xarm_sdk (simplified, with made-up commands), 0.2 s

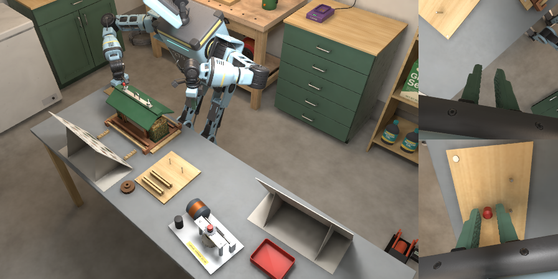R 384 -310 24, 0 0 -100, 99 16 0, 24. L 403 368 316, 0 0 -100, -84 -54 0, 20. Base. Camera 1303 1346 1440, -50 -49 -72, -68 73 -3
right.set_servo_cartesian([384.5, -310.4, 24.1, 179.9, 0.1, 99.0])
right.set_gripper_position(184)
left.set_servo_cartesian([402.6, 368.5, 316.4, -179.7, 0.1, -57.3])
left.set_gripper_position(155)
base.move(0.0, 0.0, 0.0)

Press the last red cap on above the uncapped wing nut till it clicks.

right.set_gripper_position(52)
base.move(0.1, 0.0, 0.0)
